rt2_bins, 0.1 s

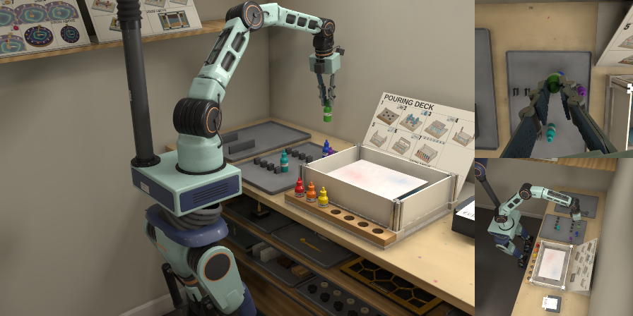R 678 122 1102, 18 5 -98, 26 -97 0, 18. Base. Camera -726 -1227 1647, 55 75 -37, 80 -60 -4

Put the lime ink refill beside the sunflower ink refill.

0 116 115 132 128 128 128 237 128 128 128
